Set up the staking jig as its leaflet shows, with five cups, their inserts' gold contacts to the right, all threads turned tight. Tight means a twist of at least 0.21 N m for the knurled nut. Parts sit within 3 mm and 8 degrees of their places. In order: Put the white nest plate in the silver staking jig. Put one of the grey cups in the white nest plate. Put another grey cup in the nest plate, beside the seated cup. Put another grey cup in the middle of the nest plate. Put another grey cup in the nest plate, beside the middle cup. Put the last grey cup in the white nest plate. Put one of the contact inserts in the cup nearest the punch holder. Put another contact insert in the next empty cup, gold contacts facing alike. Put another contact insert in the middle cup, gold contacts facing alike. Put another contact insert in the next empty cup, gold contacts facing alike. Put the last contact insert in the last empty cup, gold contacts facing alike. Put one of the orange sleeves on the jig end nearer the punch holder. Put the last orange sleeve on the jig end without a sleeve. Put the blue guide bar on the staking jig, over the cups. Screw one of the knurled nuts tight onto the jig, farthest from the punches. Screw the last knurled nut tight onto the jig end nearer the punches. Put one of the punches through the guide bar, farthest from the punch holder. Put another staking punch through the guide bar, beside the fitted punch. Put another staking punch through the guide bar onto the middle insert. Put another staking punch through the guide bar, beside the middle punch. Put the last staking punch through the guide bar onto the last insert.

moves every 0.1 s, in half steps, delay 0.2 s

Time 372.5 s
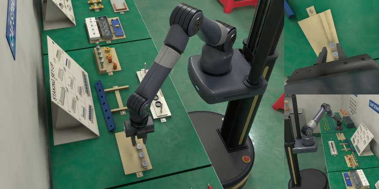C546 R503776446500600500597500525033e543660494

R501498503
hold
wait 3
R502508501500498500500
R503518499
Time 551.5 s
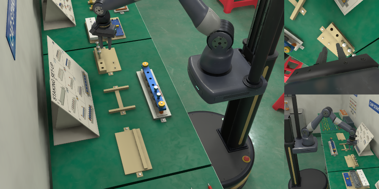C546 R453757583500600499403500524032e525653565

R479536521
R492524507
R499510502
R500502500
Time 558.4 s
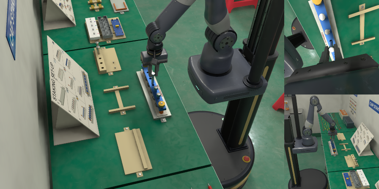C546 R518756527499600500404499474018e564628541

R500524500
R500530500
R499534502
R501528503
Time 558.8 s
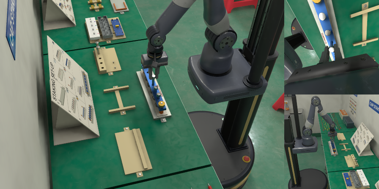C546 R518761527499600500404499474018e559630540

R502516501
R502506501
hold
hold
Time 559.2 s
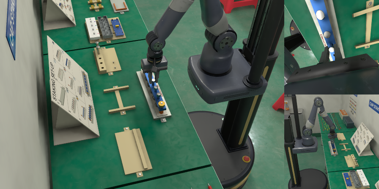C546 R518767527499600500404499474018e555632539

R500500500500500500511
hold
hold
R501498503
hold
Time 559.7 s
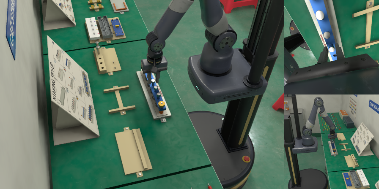C546 R518767527499600500404499474029e554632538

hold
hold
R502484501
R498466504500500500503
R483452519500502500500
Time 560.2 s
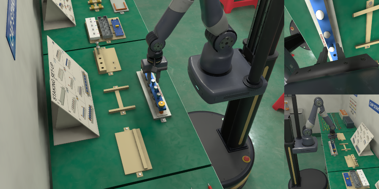C546 R518766527499600500404499474029e556631539

R464452536500504500500
R446466555500508500500
R433482566500512500500
R426494572500514500500
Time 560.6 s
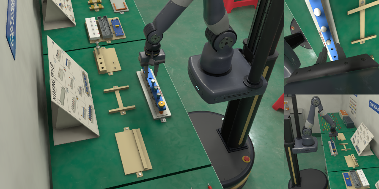C546 R512756533499600500403499476032e561629544

R424498575500516500500
R423500577502518501500
R424500575502518501500
R424500575502520501500
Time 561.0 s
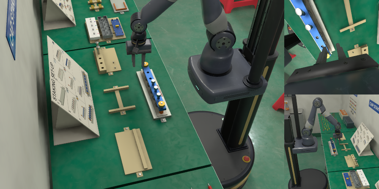C546 R496755548500600499401499487032e551633550

R424500575500520500500
R426498572500520500500
R424498575502520501500
R424500575502518501500
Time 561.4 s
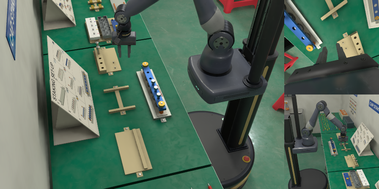C546 R479755565500600499400500502032e540640558

R424500575500518500500
R425498573500518500500
R427500572502516501500
R432510568502512501500
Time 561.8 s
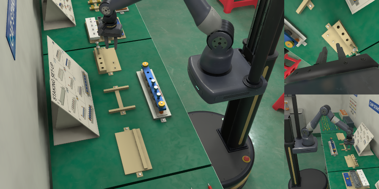C546 R461755581500600499401501516032e528650566

R439522560499510502500
R459532541
R480536519502502501500
R492526507
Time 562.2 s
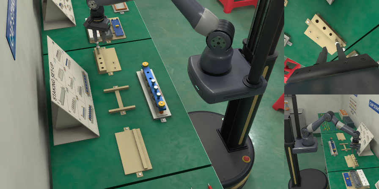C546 R447759595500600499403501525032e519664573

R499510502
R502502501
hold
hold
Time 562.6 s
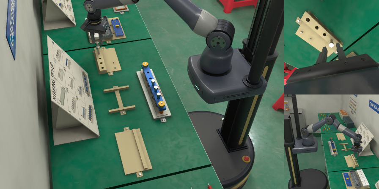C546 R445764597500600500403500525032e517666574

hold
hold
R503496497
hold
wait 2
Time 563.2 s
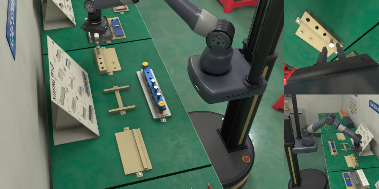C546 R445764597500600500403500525032e517666573

R503506499
R503514499
R503522499
R503528499
R502526501
